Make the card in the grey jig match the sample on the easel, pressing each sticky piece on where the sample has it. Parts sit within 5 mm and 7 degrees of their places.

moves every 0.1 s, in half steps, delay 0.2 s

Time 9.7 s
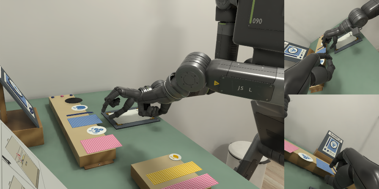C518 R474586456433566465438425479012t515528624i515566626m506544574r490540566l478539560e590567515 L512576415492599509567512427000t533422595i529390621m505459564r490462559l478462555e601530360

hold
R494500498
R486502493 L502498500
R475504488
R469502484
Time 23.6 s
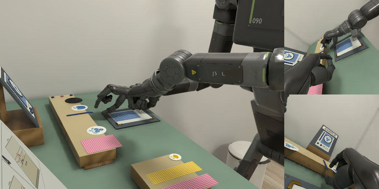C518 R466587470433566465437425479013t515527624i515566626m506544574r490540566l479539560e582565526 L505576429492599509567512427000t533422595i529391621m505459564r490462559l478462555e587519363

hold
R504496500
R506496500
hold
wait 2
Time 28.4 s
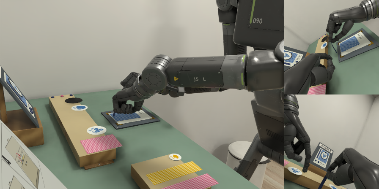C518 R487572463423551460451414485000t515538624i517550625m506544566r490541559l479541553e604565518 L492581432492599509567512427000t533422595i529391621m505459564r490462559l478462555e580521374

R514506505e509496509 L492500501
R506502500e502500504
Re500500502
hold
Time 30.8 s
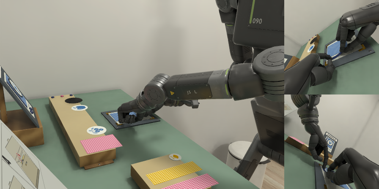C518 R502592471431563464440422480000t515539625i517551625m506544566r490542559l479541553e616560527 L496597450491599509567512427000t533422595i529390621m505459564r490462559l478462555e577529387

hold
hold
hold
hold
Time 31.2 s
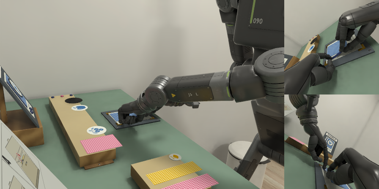C518 R502592471431563464440422480000t515539625i517551625m506544566r490542559l479541553e616560527 L496598450490599510567514427000t533422595i529389621m505459564r490462559l478462555e578530387

R496500498 Li500502501
hold
R496500500 Li500503501
hold
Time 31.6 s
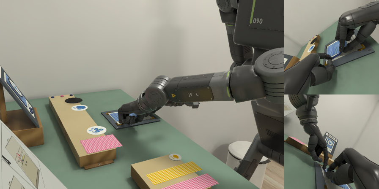C518 R502592471431563464440422480000t515539625i517551625m506544566r490542559l479541553e616560527 L496598450490599510567514427000t533422595i529389621m505459564r490462559l478462555e578530387

Li500503502
hold
Rt501504499i500498499
R500496500t500501500i500501500 Li501502501
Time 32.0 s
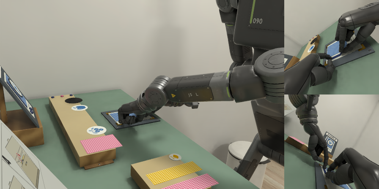C518 R502592471431563464440422480000t516539625i517551625m506544566r490542559l479541553e615561527 L496598450490599510567514427000t533422595i529389621m505459564r490462559l478462555e578530387

Rt500499500
R498494500t500499500i500503501
Rt500499499i499504501
Rt500499499i499505501
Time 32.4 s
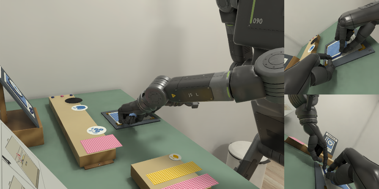C518 R501591471431563464440422480000t515536625i517550625m506544566r490542559l479541553e615560527 L496598450490599510567514427000t533422595i529389621m505459564r490462559l478462555e578530387

R502496502t500493499i499512500m500500503r500500502l500500502 Li500502500
R508496505i499512500m500499505r500498503
R512498505t500495499i499507499m500500506r500498504 Li500503500
R516498507t499498499m500499503r500498503l500500502 Li500504501
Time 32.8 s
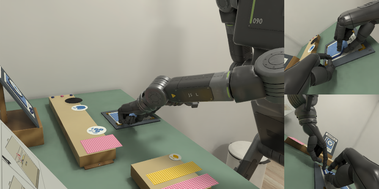C518 R501591471431563464440422480005t516530625i517557626m506544568r490541560l478541554e615561527 L496598450490599511567514427000t533422595i529389621m505459564r490462559l478462555e578530387

R518498507m500500502r500500502
R516498507t499501500m500500502r500500502l500500502
R512500505t500503500
R510500505t500504500r500500502l500500501 Li500504502
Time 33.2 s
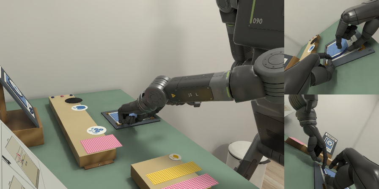C518 R504591472431563464440422480009t515528624i516561625m507543573r490539564l478541556e617559528 L496598450490599510567514427000t533422595i529389620m505459564r490462559l478462555e578530387

R514500507r500501502l501498502
R517500509t500502501 Li500505502
R519494511l500499501 L502502498i500505502
R521484511 L502492496
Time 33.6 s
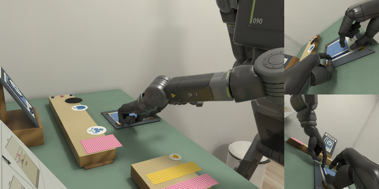C518 R507591473431563464440422480006t515531624i516561625m507543574r490540566l479539559e620558529 L496598450490599510567514427000t533422595i529389621m505459564r490462559l478462555e578530387

R521476509 L510484501
R518474507 L525484510498500498500i501504502
R510478503 L533490516i501500500
L533504514i500497499
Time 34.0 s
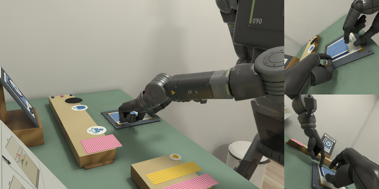C518 R511588476431563464440422480005t515532625i516561625m507543574r490540566l478539559e624556532 L497596450491599509567512427000t533422595i529394622m505459564r490462559l478462555e578530386

L521514509
L510520505i500497499
L502516500
L502512498
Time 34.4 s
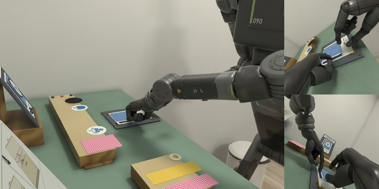C518 R512586476431563464440422480005t515532625i516561625m507543574r490540566l478539559e626555532 L502597453491599509568513427000t533422595i529391622m505459564r490462559l478462555e580531383

R500500500 L502504498
L500492500
L508484505
L523482514i500502500e501490486
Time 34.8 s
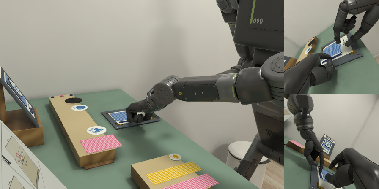C518 R512586476431563464440422480005t515532625i516561625m507543574r490540566l478539559e625555532 L503598453491599510568514428000t533422595i529389621m505459564r490462559l478462555e581531383

L533490516i500501500
L531504514
L521516509
L510520505
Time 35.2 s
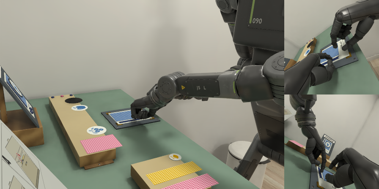C518 R512586476431563464440422480005t515532625i516561625m507543574r490540566l478539559e626555532 L507595455491599509568512427000t533422595i529391621m505459564r490462559l478462555e581530381

L502516500
hold
L502510498
Li500501501
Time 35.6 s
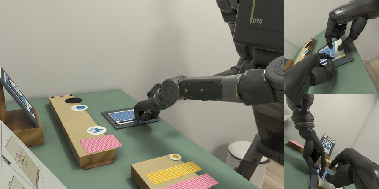C518 R512586476431563464440422480005t515532625i516561625m507543574r490540566l478539559e626555532 L509598456491599510567514427000t533422595i529390621m505459564r490462559l478462555e582532382

hold
R496498500t500498500i499502500 L500506500i500502501
R488498503t500495500i499505500 L500496500
R473500508 L500480496
R451502519500500498500 L497454482i500502501
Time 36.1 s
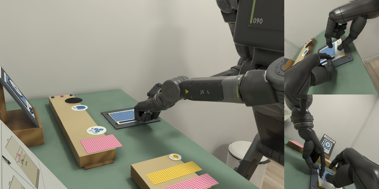C518 R512586476431563464440422480005t515532625i516562625m507543574r490540566l478539559e625555532 L509598456490599510567514428000t533422595i529389621m505459564r490462559l478462555e583533381

R430502527 L493432461
R412500534502500498500 L489428431i500499500
R401500537 L486438407
R397500539 L485446399
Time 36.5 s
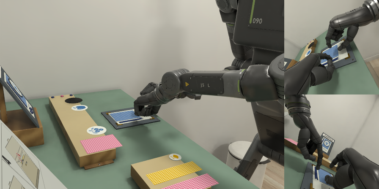C518 R503586479431563464440423480012t515528625i515566625m507544574r490540566l478539559e618558535 L508590453491599509568513427000t533422595i529391622m505459564r490462559l478462555e582529377

R395500541502502498500 L486452407
R397500539 L491464431e513468463
R399500539 L495476456
R399500541500500498500 L499488478
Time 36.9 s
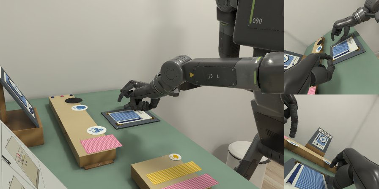C518 R483587487432564464439423479012t515528625i515566625m507544574r490540566l478539559e599561542 L506579435491599509568512427000t533422595i529390622m505459564r490462559l478462555e586521366

R399498541 L501494492
R407498538502500498500
R418500531
R440498522
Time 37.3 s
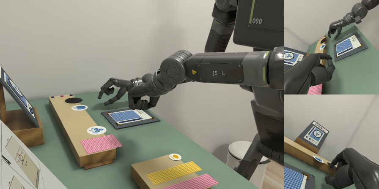C518 R463587495433565464438424479012t515528625i515566625m507544574r490540566l478539559e579559548 L505576429492599509568512427000t533422595i529390622m505459564r490462559l478462555e587518363

R463496514
R485496507
hold
R502498500
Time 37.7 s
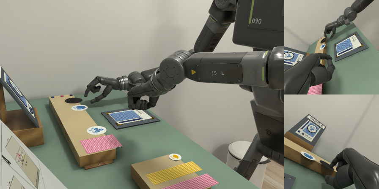C518 R449588500433565465438425479012t515528625i515566625m507544574r490540566l478539559e566555551 L505576429492599509568512427000t533422595i529390622m505459564r490462559l478462555e587518363

hold
hold
R492498493
R481500487
R471500480
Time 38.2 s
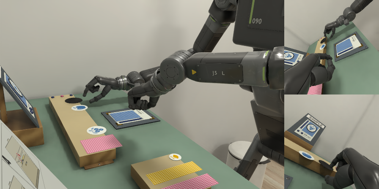C518 R449588501433565465438425479012t515528625i515566625m507544574r490540566l478539559e565555551 L505576429492599509568512427000t533422595i529390622m505459564r490462559l478462555e587518363

R469502480
R471498482
R477498486
R486496493500502500500
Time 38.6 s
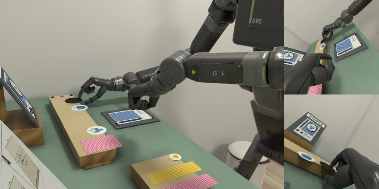C518 R443588498433565465438425479012t515528625i515566625m507544574r490540566l478539559e560555547 L505576429492599509568512427000t533422595i529390622m505459564r490462559l478462555e587518363

hold
hold
hold
hold
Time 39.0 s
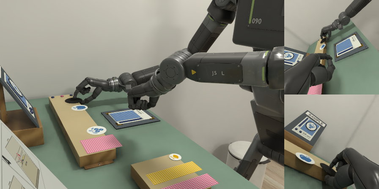C518 R440588496433565466437425479012t515528625i515566625m507544574r490540566l478539559e557555545 L505576429492599509568512427000t533422595i529390622m505459564r490462559l478462555e587518363

R504498498
R506496498
hold
hold
hold
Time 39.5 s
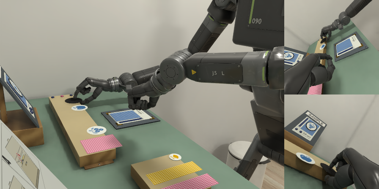C518 R440588496433566466437425479012t515528625i515566625m507544574r490540566l478539559e557555545 L505576429492599509568512427000t533422595i529390622m505459564r490462559l478462555e587518363

Rt500505500i500497500
Rt500507500i500495500
Rt500507500i501495500
Rt500506500i501495500
Rt500500499i501495500
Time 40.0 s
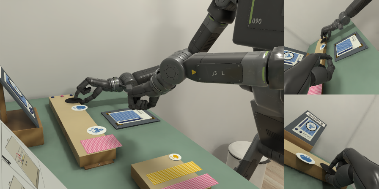C518 R440588496433566466437425479006t515532625i515562625m507543574r490540566l478539559e557555545 L505576429492599509568512427000t533422595i529390622m505459564r490462559l478462555e587518363

Ri500495500
Ri500495500
Rt500502500i500499500
Rt501507499i501496498m500500498r500500498l501500499
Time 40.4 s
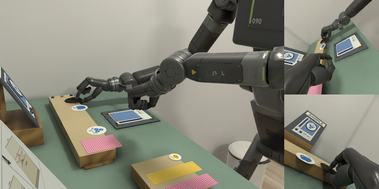C518 R440588496433565466437425479001t515534624i516557626m507543574r490540566l478539559e557555545 L505576429492599509568512427000t533422595i529390622m505459564r490462559l478462555e587518363

Rt501509498i501495497m500500497r500500497l501500497
R502496498i501493497m500500497
R502486498i501493498m500500497r500500497l501500497
R498472496m500500497r500500497
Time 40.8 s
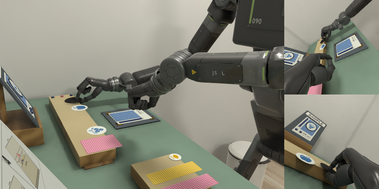C518 R440588496433565466437425479000t515536624i516556625m507544572r490540564l479539557e557555545 L505576429492599509568512427000t533422595i529390622m505459564r490462559l478462555e587518363

R492456495t500505499m500500497l500500498
R489444491m500500497r500500497l500501498
R501434486m500500497
R523434480t500504499m500500497r499501498l500501499
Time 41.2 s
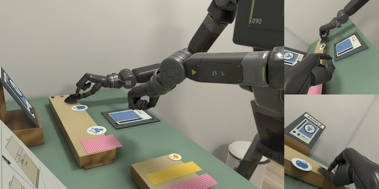C518 R439582495433565466437425479000t515538623i517553624m507544568r491540561l479539554e557554546 L505576429492599509568512427000t533422595i529390622m505459564r490462559l478462555e587518363

R561454464500498502500m500501498l500501499
R589478452r499501499
R606496443r500501499
R610498443498500502500r500501499 L502498500
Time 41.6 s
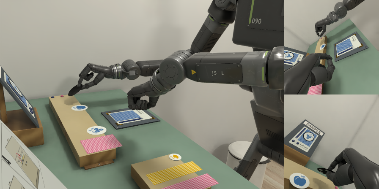C518 R446572490433565465438425479000t515539624i517553624m507544565r490541559l479541553e561556546 L505576429492599509568512427000t533422595i529390622m505459564r490462559l478462555e587518363

R608498443498500504500r500501499 L494500504
R608500445 L481504509
R603510457 L463512520
R596524474498498502500 L446518528
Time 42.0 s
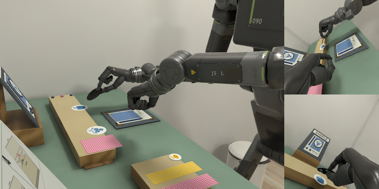C518 R466572479432564465439423480000t515539624i517553624m507545565r490542558l479541552e581563538 L504577430492599509568512427000t533422595i529390622m505459564r490462559l478462555e586518363

R582538500 L438520532
R567546517 L436520532
R547540521500500500500 L452514525
R531528514 L469510516
